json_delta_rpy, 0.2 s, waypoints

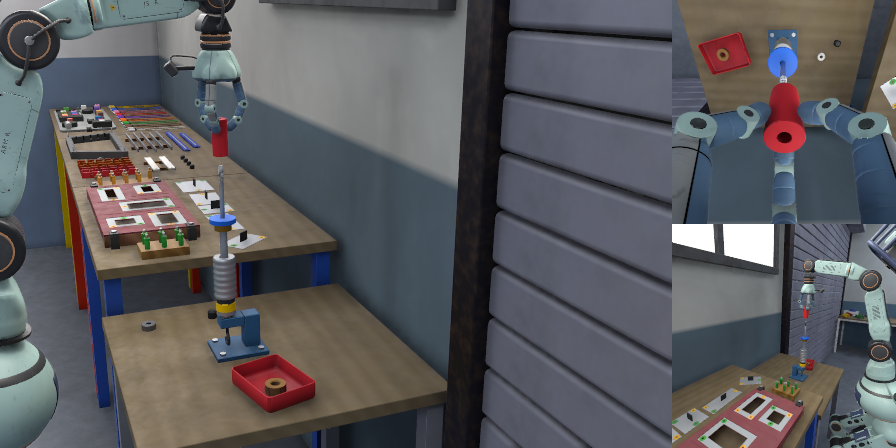R 398 -80 500, 0 1 -100, 71 70 1, 26, tips 0 -20 146, 18 10 146, -18 11 146. Base. Camera -319 -1431 753, 57 77 -29, 80 -60 0

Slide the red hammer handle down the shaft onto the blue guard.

{"arm": {"position": {"x": -0.6, "y": -0.9, "z": -9.0}, "rotation": {"roll": -0.4, "pitch": 0.3, "yaw": 0.4}, "grip": 0.08, "thumb": {"thumb_x": 0.0, "thumb_y": 10.8, "thumb_z": -5.0}, "index": {"index_x": -15.0, "index_y": -8.2, "index_z": -7.9}, "middle": {"middle_x": 13.8, "middle_y": -8.1, "middle_z": -6.9}}, "base": {"forward": -0.1, "left": 0.0, "turn_left": 0.0}}
